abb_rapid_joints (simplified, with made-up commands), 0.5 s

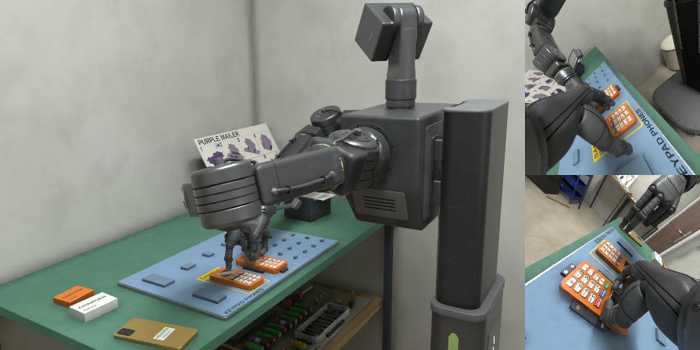R joints 89 18 -114 107 82 -30 -1, 387 82 29, 0 0 -100, -1 100 0, 9, tips 15 24 91, 15 55 92, 6 36 62, -8 34 56, -18 33 50. L joints 107 85 -123 131 112 -52 -57, 330 230 93, 0 0 -100, 0 100 0, 67, tips 13 1 104, 20 -79 106, 6 -79 106, -8 -34 56, -18 -33 50. Torso joints 729. Base. Camera -352 1107 545, 56 -80 -23, -82 -57 -3
T_ROB_R: MoveAbsJ [89.3,18.4,-113.9,106.6,82.4,-30.3,-0.8], v10, fine, tool0;
T_ROB_R: g_MoveTo 9.2;
T_ROB_R: Set_thumb [14.6,23.9,90.8];
T_ROB_R: Set_index [15.1,55.2,92.2];
T_ROB_R: Set_middle [5.5,36.2,62.1];
T_ROB_R: Set_ring [-8.2,33.6,55.5];
T_ROB_R: Set_little [-18.0,32.9,49.9];
T_ROB_L: MoveAbsJ [107.2,84.5,-122.8,131.2,111.5,-52.5,-56.7], v10, fine, tool0;
T_ROB_L: g_MoveTo 67.3;
T_ROB_L: Set_thumb [12.7,0.9,104.4];
T_ROB_L: Set_index [19.7,-78.8,105.5];
T_ROB_L: Set_middle [5.7,-79.3,105.5];
T_ROB_L: Set_ring [-8.4,-33.8,55.6];
T_ROB_L: Set_little [-18.1,-32.9,50.1];
Set_torso [728.8];
Set_base [0.0,0.0,0.0];

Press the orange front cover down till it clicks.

T_ROB_R: MoveAbsJ [89.0,18.5,-114.0,106.6,82.0,-30.1,-0.7], v10, fine, tool0;
T_ROB_R: g_MoveTo 9.7;
T_ROB_R: Set_thumb [14.6,23.3,90.8];
T_ROB_R: Set_middle [5.5,36.2,62.2];
T_ROB_R: Set_ring [-8.2,33.5,55.5];
T_ROB_R: Set_little [-17.6,32.8,49.2];
T_ROB_L: g_MoveTo 67.4;
T_ROB_L: Set_thumb [12.7,1.5,104.4];
T_ROB_L: Set_index [19.7,-79.0,105.5];
T_ROB_L: Set_middle [5.7,-79.5,105.5];
T_ROB_L: Set_ring [-8.4,-33.9,54.7];
T_ROB_L: Set_little [-17.9,-32.9,50.2];
Set_base [-0.1,0.1,0.0];
